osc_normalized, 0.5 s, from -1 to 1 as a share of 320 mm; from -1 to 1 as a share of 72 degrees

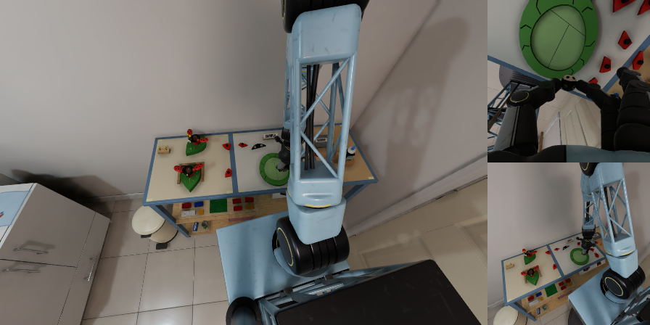R 437 -162 983, 5 -15 -99, 33 -93 16, 25, tips 0 -25 176, 30 95 176, 0 23 177, -30 94 177. Camera 8 186 1773, 53 -14 -83, -25 -97 0

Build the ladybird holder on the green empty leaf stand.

[-0.002, 0.169, 0.039, 0.006, 0.009, 0.258, 0.87, 0.000, 0.000, 0.000, 0.000, 0.000, 0.000, 0.000, 0.000, 0.000, 0.000, 0.000, 0.000]
